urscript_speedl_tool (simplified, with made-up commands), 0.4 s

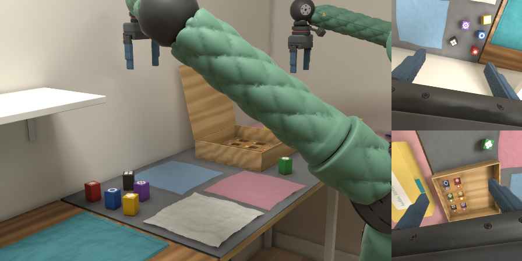R 383 197 1669, 0 100 0, -60 0 -80, 101. L -160 141 1362, 0 100 -1, -60 0 -80, 99. Base. Camera 564, 0 25 97, 100 1 0

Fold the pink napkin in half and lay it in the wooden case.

right: speedl(in_tool([0.042, 0.099, 0.084, 0.00, 0.00, 0.00]), a=5)
right: rq_move(47)
left: speedl(in_tool([0.054, -0.129, 0.107, 0.00, 0.00, 0.00]), a=5)
left: rq_move(47)
set_base([-0.001, 0.000, -0.001])
